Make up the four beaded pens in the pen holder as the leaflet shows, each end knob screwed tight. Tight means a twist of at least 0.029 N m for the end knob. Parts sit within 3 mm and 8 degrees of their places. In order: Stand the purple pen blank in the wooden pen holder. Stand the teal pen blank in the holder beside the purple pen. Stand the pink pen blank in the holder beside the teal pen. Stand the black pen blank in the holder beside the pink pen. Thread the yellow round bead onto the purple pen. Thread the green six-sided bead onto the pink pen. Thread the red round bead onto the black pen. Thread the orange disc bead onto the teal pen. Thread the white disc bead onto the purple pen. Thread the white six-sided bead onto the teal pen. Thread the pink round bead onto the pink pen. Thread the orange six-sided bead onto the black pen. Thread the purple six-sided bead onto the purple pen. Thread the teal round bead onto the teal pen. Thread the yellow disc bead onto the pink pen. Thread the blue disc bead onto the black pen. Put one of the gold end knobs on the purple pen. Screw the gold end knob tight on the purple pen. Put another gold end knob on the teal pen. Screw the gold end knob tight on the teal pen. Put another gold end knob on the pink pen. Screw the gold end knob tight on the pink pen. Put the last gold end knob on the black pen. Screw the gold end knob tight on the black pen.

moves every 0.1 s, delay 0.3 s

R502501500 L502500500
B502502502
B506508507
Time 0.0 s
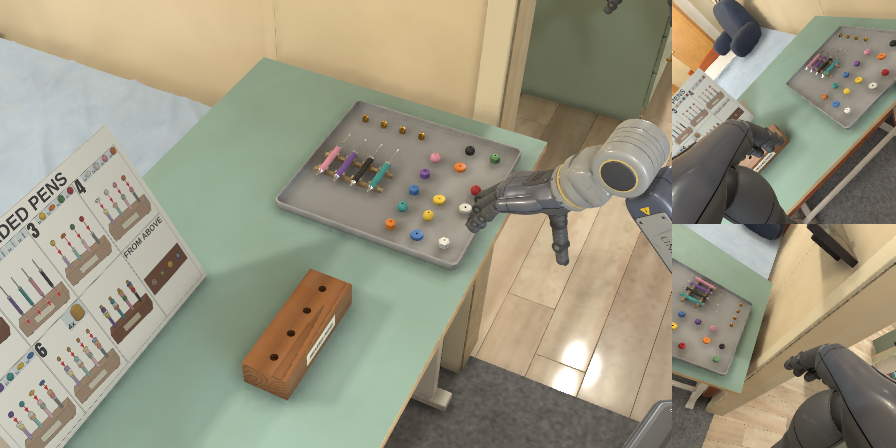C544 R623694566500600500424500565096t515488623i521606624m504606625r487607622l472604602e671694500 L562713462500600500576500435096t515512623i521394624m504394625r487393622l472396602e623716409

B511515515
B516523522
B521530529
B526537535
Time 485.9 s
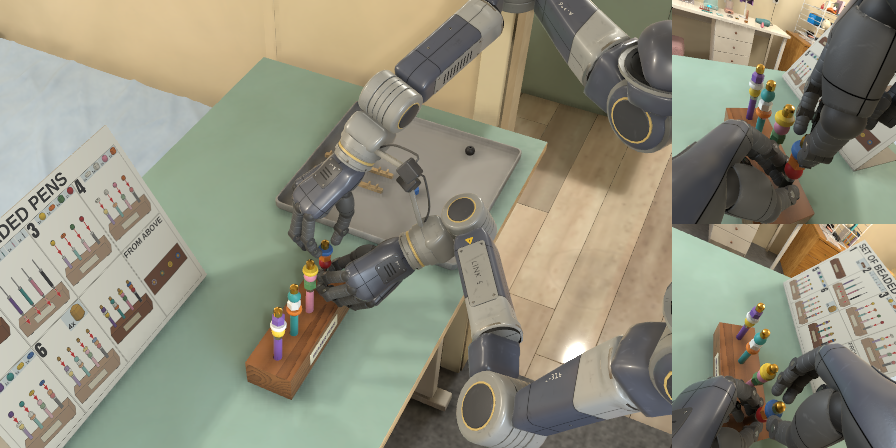C544 R495739485501600500412501453020t515530624i524564625m506564625r490541565l478540558e568669555 L495756486431558544554500584004t515463624i521445625m504442625r488448622l473447609e552742411

R501500500r500500501
R501500500501500501500i500498500m500498500
R501500500t500504500i500495500m500495500
Rm500495500
Ri500495500m500495500
Rt500503500i500495500m500495500
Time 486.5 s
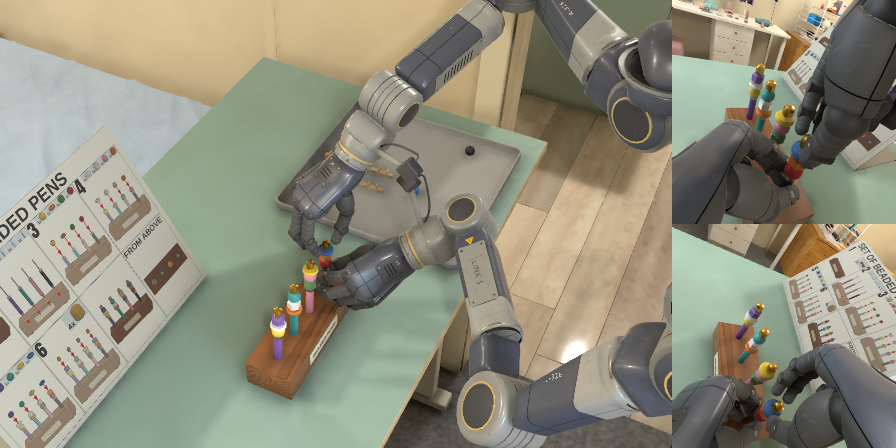C544 R495739486501600500411501454019t515530624i524564625m506564625r490540566l478539560e569669555 L495756486431558544554500584004t515463624i521445625m504442625r488448622l473447609e552742411

Rt500503500i500495500m500495500
Ri500494500m500497500 Lt501483493l501501500
Ri499498499m500498499 Lm501507498
Rt501508497i498497498m500496497r500500498l501501498 Lt501482493l499500500
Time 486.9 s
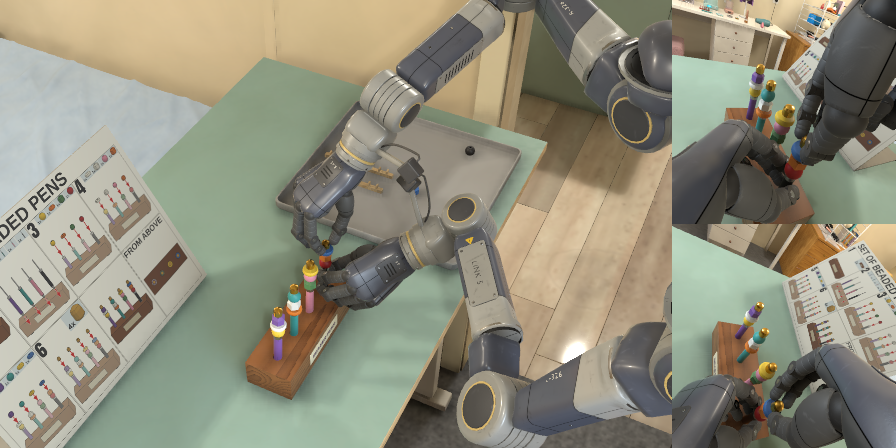C544 R495739486500600500411500453009t515534624i524558626m506558626r490540566l478539560e569669555 L495756486431558544554500584005t515463624i521445625m504442625r488448622l473447609e552742411

R502501499t501513496i498496498m500494497r500500497
Rt501510497m500495498l501501497
R502501499500510500500r500500497l501500497e497499498 Lm500507497l501500500
R502501498500524500500t501509497i499495498m499494497r500500497
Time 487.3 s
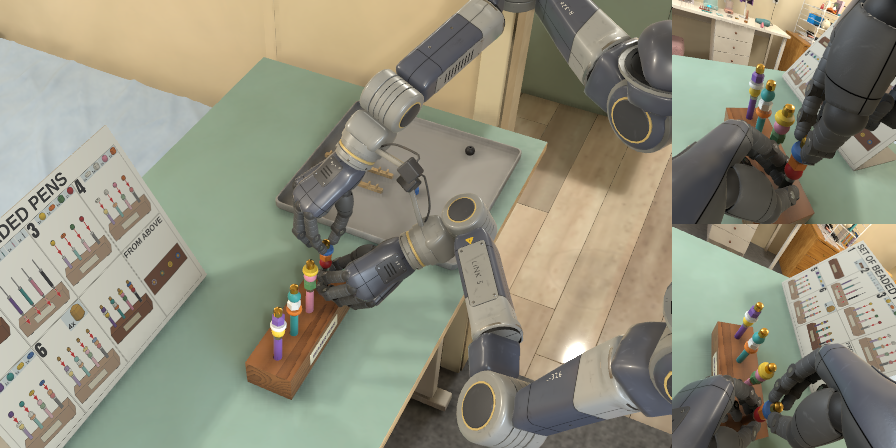C544 R495739486500600500411500454007t515534624i524556626m506556626r490540566l479539560e569669555 L495757486431558544554500584005t515463624i521445625m505442625r488448622l473448609e552742411

R502501498500533500500t501511496i499494497m499493496r500500497l500500498
R501501498500537500500t502513496m499492496r500500497l500500498
R501501498500539500500i499495498l500500498e475496478
R501500498500540499500t504513496r500500497l500501498
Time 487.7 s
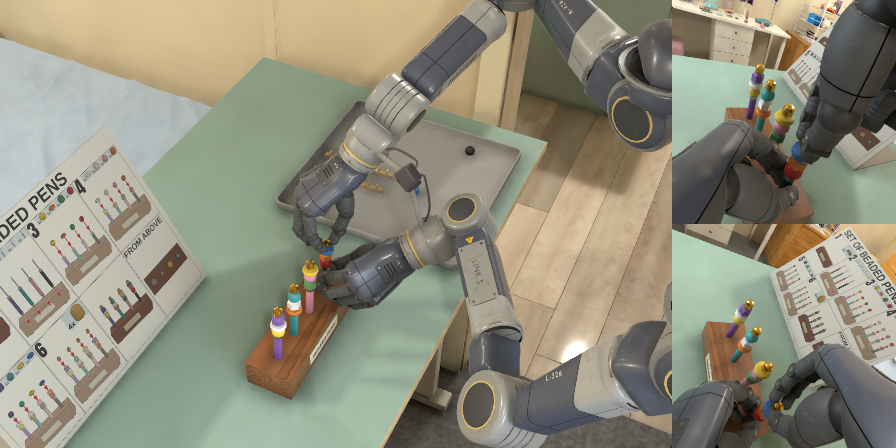C544 R495739486500600500405500469007t515535624i524556626m507557626r490540562l479539556e567668554 L495756486431558544554500584005t514463624i521445625m505442625r488448622l473448609e552742411

R501500498501540499500l500501498
R501501498501540500500e471500469
R501501499501540500500t505513496i499494498r499501499l500501498
R501500499500540500500i498492497m500498499e477505470
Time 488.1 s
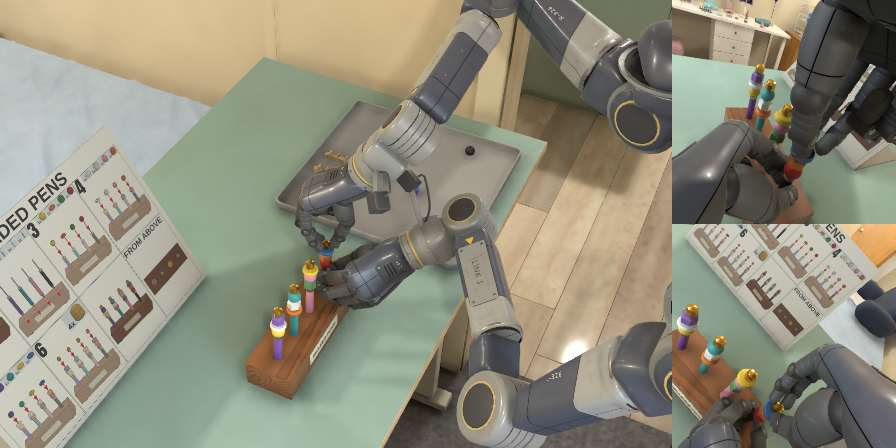C544 R495739486500600500403500525006t513535624i524555625m506557625r491540559l479540553e558666546 L495757486431557544554500584005t514463624i521445625m505441626r488448622l474448609e552742411

R501500498500539499500
R501500499501539499500t506512496m500499500r500501499e481509470 Lt504483494m500509496l499499500
R501500499501532500500
R501500499500516500500
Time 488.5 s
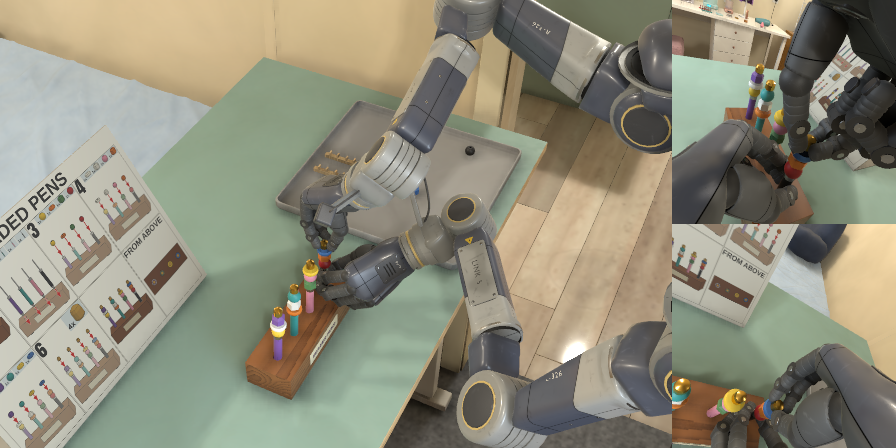C544 R496739486500600499434500576002t513537623i524556625m506552623r490541557l478541551e546668533 L495757486431557544554500584005t514462624i521445625m505441626r488448622l474448609e552742411

R501500499500504500500t506510497r500502499
Rt506508498i498493498m500499500
Rt507510497i498492498m500498500
Rt507512496i498492497m500497499
